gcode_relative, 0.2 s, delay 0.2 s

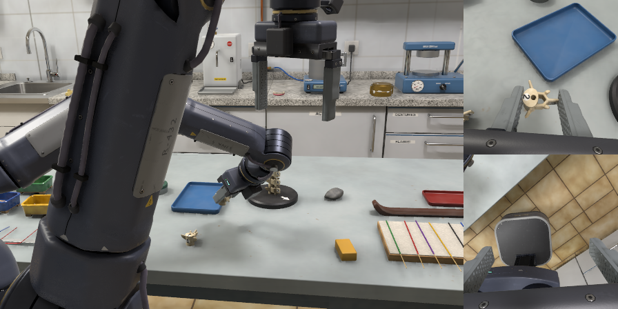R 443 -184 365, 0 0 -100, 0 -100 0, 110. L 610 123 79, 9 73 -68, 99 -12 0, 39. Camera -86 -553 506, 69 65 -32, 68 -74 -3

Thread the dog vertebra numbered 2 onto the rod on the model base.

T2 G91 G1 X11.0 Y1.5 Z14.3 A-0.1 B0.0 C-8.0 S29.5
